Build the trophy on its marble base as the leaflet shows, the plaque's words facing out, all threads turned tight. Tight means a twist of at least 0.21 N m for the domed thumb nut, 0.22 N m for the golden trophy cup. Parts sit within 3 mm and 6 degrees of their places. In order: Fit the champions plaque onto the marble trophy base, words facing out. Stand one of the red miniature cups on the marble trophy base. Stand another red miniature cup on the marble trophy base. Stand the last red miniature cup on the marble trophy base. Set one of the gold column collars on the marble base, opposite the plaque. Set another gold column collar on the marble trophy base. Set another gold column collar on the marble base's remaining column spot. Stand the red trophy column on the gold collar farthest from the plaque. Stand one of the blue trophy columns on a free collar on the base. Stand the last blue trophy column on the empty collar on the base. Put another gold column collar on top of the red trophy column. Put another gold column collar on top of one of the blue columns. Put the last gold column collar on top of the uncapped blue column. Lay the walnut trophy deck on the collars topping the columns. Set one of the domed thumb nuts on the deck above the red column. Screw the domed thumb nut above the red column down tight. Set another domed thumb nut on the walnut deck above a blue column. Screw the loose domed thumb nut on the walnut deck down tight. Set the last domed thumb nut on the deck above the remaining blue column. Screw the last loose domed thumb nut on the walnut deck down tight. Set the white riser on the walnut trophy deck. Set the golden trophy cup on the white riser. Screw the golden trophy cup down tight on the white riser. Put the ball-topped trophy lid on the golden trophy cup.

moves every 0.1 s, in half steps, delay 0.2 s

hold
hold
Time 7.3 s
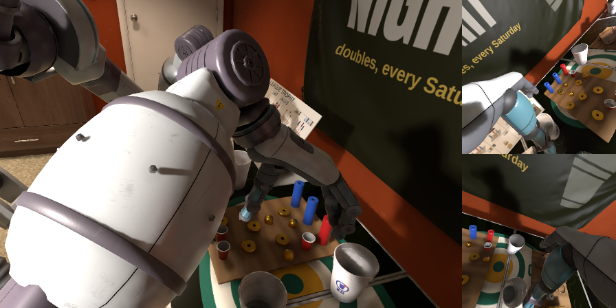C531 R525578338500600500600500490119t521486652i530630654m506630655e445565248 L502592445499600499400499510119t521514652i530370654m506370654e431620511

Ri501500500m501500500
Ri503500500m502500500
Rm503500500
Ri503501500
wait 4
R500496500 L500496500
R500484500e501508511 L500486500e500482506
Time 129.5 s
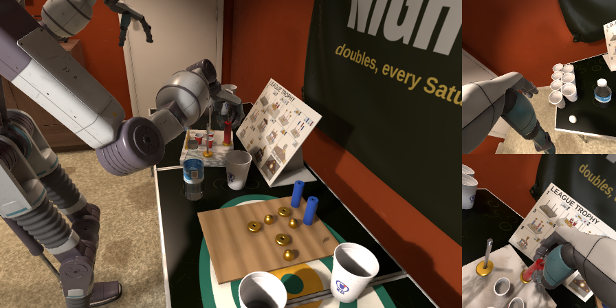C531 R499623518502600502591498542022t521536653i534578654m509579654e444581395 L392561595501600502431502427119t521514652i530370654m506370654e286572542

Rt500498500i500503500m500503500
Rt500493500i500508500m500507500
Ri500506500
Rt501496500i500504500
hold
hold
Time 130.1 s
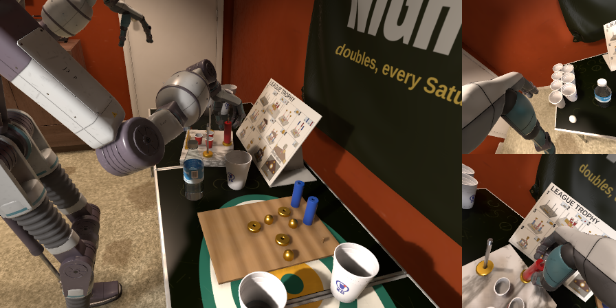C531 R499623518502600502591498542035t521530653i534586654m509585654e444582395 L392561595501600502431502427119t521514652i530370654m506370654e286572542

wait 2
R500490500
R499476496
R503458477
R507450452t500499500i500502500m500501500
R515444419500498500500t500497500i500504500m500504500e520488426
R519446392e520484400
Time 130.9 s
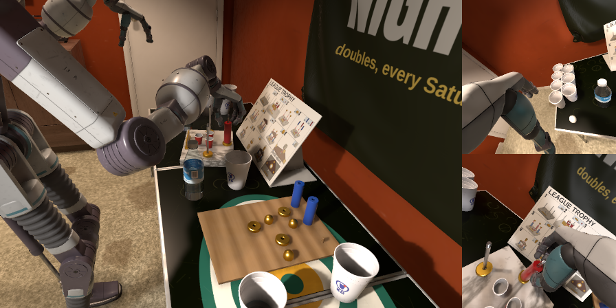C531 R499618517502600502591497542037t522529653i534586654m509587654e445581393 L392561595501600502431502427119t521514652i530370654m506370654e286572542

R525446373498498500500e516482385
R523450365498496502500e509480382
R523450365t500499500e507474378
R526452367e505466380
R537464376498498500500
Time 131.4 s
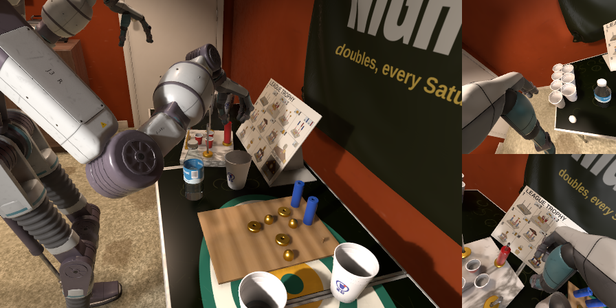C531 R504604489502600502590497544043t521526653i534590654m509591654e449577368 L392561594501600502431502428119t521514652i530370654m506370654e286572542

R552482384498496502500
R577510398498496502500
R597532412
R606548420500498500500
R612552422500496500500
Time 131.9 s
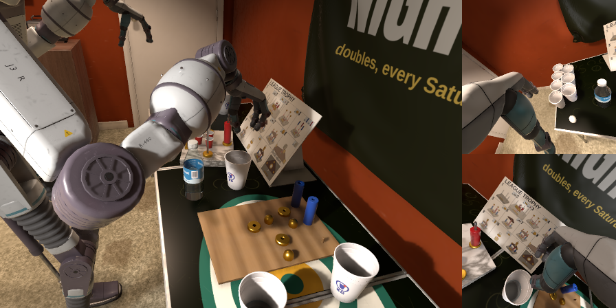C531 R516597458502600502588498547044t521526653i534590654m509591654e449568340 L392561594501600502431502428119t521514652i530370654m506370654e286572542

R612554424e513472476
R611554426500498498500
R598558434500498498500
R581562444
R552554464
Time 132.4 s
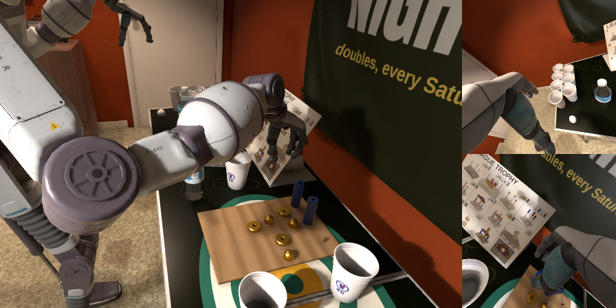C531 R545610438501600501587499549044t521526653i534590654m509591654e451562333 L392561594501600502431502427119t521514652i530370654m506370654e286572542

R526540484
R508524497
hold
R500500502
hold
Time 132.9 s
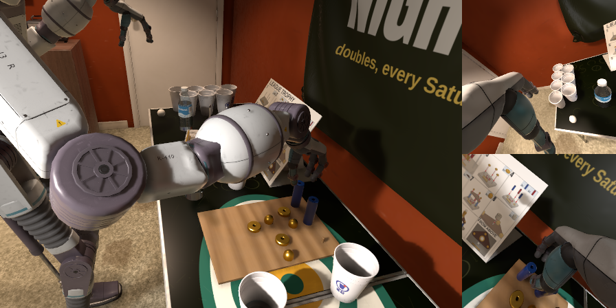C531 R557623429501600501587499550044t521526653i534590654m509591654e453562335 L392561595501600502431502427119t521514652i530370654m506370654e286572542

hold
R497506505
R495514509
R493528511
R495536509
R499534504
